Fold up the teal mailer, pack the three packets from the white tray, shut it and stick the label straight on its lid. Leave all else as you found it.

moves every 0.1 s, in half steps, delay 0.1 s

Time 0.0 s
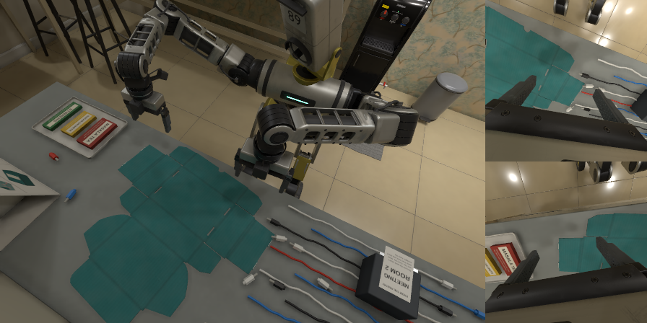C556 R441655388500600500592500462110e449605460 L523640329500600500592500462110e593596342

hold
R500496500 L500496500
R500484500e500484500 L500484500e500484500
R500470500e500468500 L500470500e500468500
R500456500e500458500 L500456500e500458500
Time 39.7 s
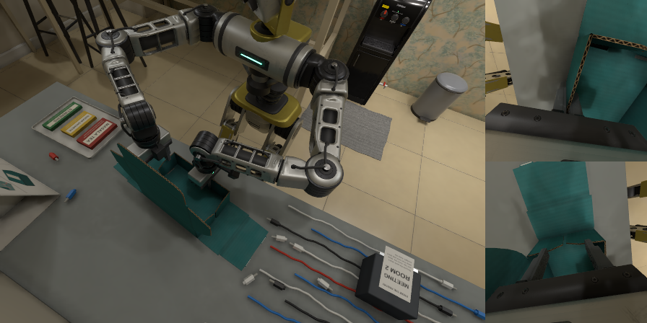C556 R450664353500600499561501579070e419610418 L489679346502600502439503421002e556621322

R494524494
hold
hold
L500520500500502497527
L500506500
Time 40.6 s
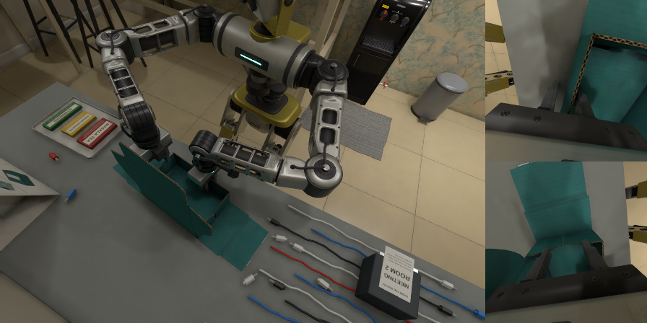C556 R450664353501600500560499580060e419610418 L489678346503600503439504421029e556621322

L500402494500496500500
L507408487501486499500
L525438466500470497500
L543470444499454499500e554476491
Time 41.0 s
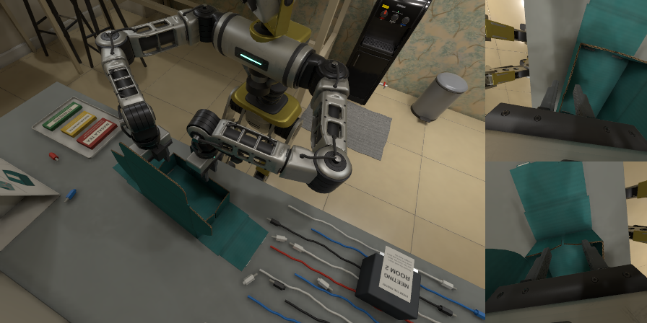C556 R450664353501600500560499580060e419610418 L490658344502600503445504417029e556612321

L553494434499444499500
L556504431500444500470
L554510430499444499500
L556510428499444499500
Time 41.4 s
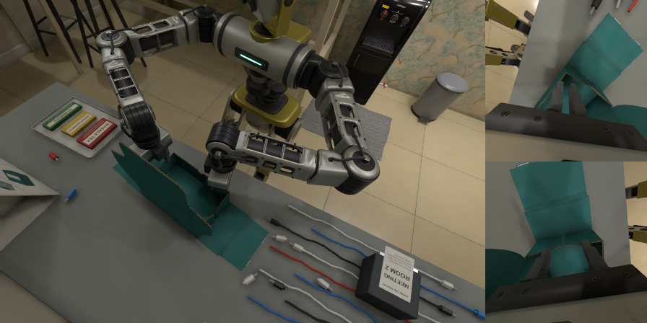C556 R450664353501600500560499580059e419610418 L502656330501600503482503402000e570609319

L553512429499444499500
L547516426497444500500
L541522423497444500500
L540526422499444499500
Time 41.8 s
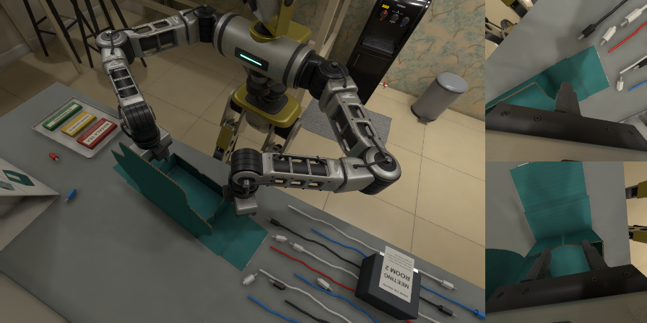C556 R450664353501600500560499580059e419610418 L512658315501600502524501403000e582611320

L537526422499444499500
L534528422499446499500e518500504
L533534423499446499500
L530540429497448500500
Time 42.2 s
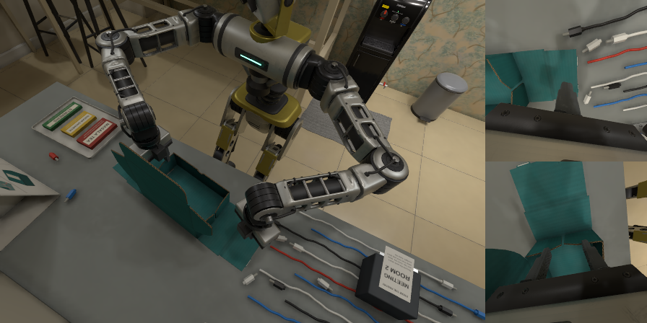C556 R450664353500600500560499580059e419610418 L520663301501600501557501418000e588612321

L522556452497462500500
L512566473499478499500
L504554487500490500500
L498532493500496500500
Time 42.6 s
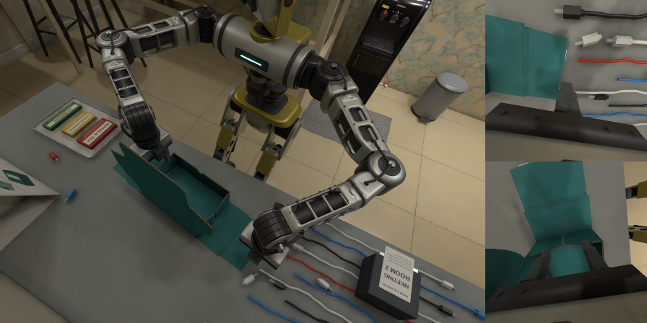C556 R450664353500600500560499580059e419610418 L525674290501600500578500437000e589615322

L499514496
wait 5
L497504497
hold
L497504497
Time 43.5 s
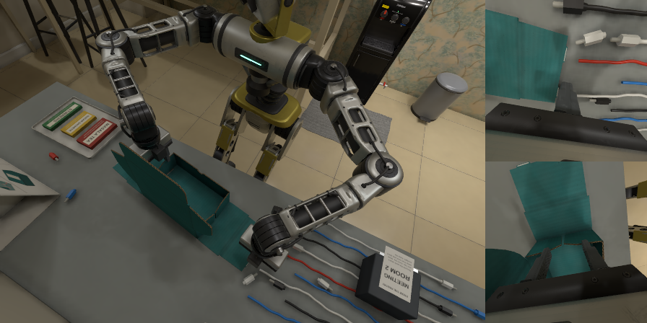C556 R450664353501600500560499580059e419610418 L525678289501600500579500439000e588617322

hold
hold
L499516499500498500500
L497526500
L490522504
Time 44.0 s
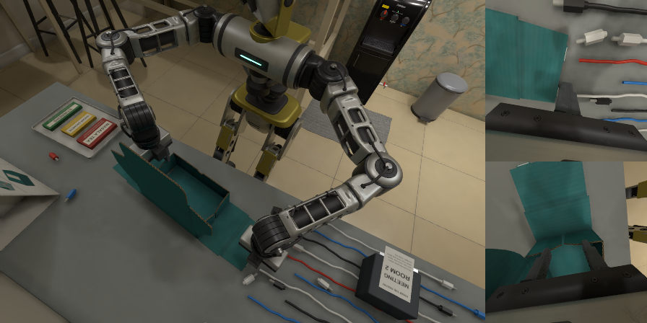C556 R450664353501600500560499580059e419610418 L525679289501600500579500439000e588618322

L485508507
hold
L492500503500500503500
L493492502
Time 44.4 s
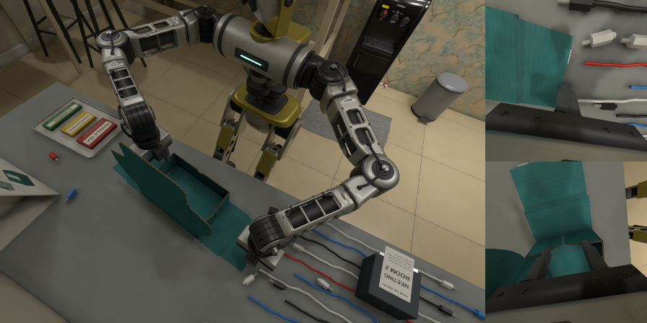C556 R450664353500600501561499580059e419610418 L524681290501600500580499440000e587619322

L492480503
L489466506
L483458509
L475454515
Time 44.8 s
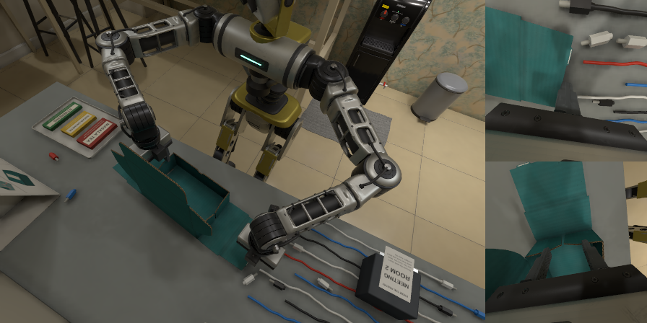C556 R450664353500600501561499580059e419610418 L523677290501600499580499440000e588617322

L466454520e487478496
L459458527
L457464530
L459478527
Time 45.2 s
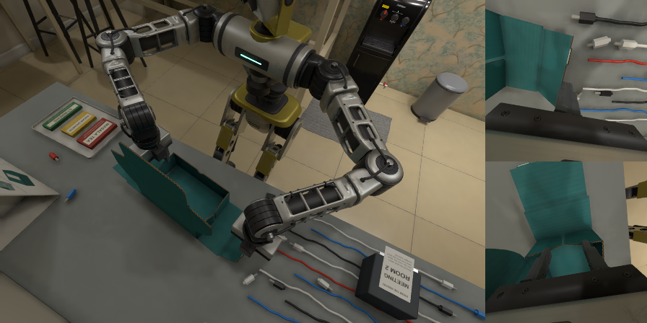C556 R450664353500600501561499580059e419610418 L519667294500600499580499440000e585613321

L472488517
L510498490
L548506460
L560532452
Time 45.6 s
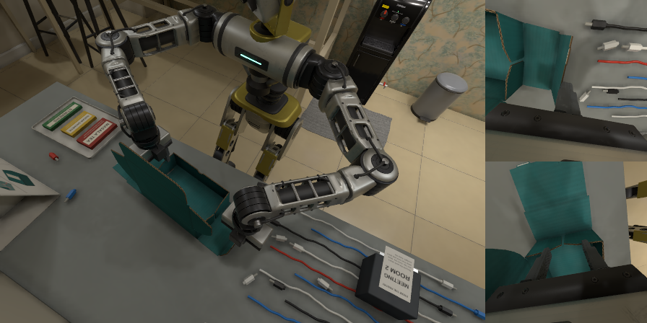C556 R450664353501600500561499580059e419610418 L514663298500600499580500439000e583612320

L549558461
L525578477
L506578491
L497552500
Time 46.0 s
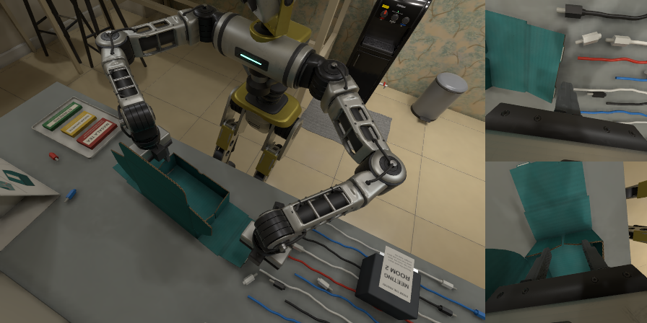C556 R450664353501600501561499580059e419610418 L525674289500600500580500440000e589616322

hold
hold
hold
hold
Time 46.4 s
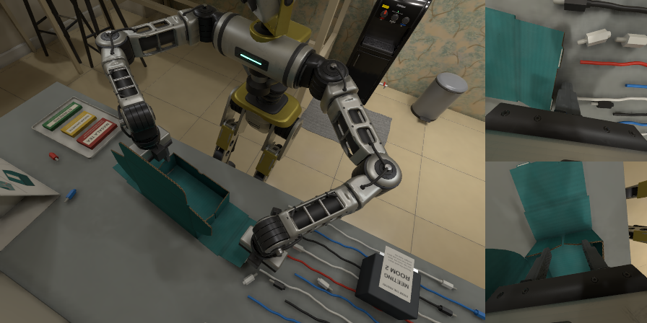C556 R450664353501600500561499580059e419610418 L525680289500600500580500440000e589619322

hold
L487492504501500499500e490490496
L478482512503500500500
L475472515510500510500
L478464512519500524500
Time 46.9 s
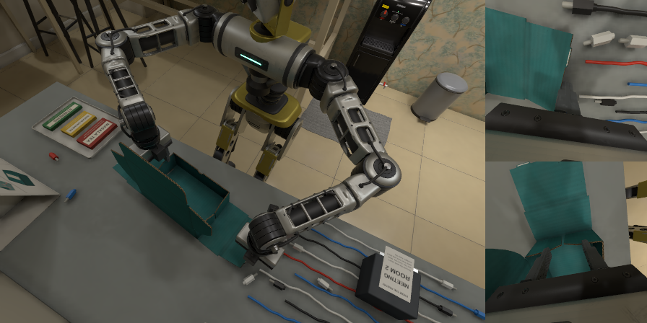C556 R450664353501600500561499580059e419610418 L522677291499600501580501440000e587617322

L469450517523500531500
L462436525523500531530
L461436526522500529500
L462448525523500528540
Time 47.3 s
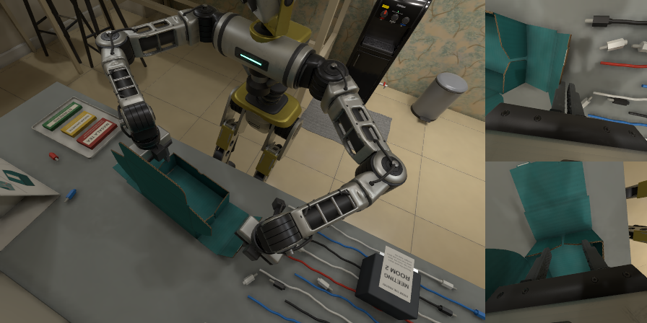C556 R450664353501600500561499579059e419610418 L516665296478596517576528442021e590616322

L459466527524500529535
L452482532522500529500
L441494540517500522500e494510500
L430500549512500514500
